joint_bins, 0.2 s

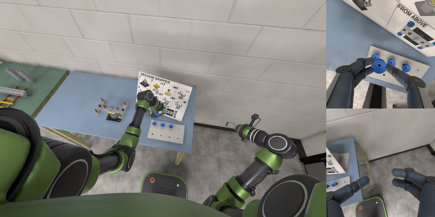R joints 35 -12 137 52 -102 75, 443 -330 331, 59 -13 -80, -20 -98 1, 44, tips 0 -31 129, 12 30 131, -12 30 131. L joints -4 10 87 35 -85 108, 538 135 130, -2 5 -100, 23 -97 -5, 22, tips 0 18 144, 12 -22 146, -12 -21 146. Torso joints 828. Base. Camera 100 11 969, 51 9 -85, 18 -98 0

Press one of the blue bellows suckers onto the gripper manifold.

128 128 128 128 128 128 88 128 128 128 128 128 128 128 128 128 148 127 135 128 122 131 15 128 128 128 128 128 128 128 128 128 128 128 128 128
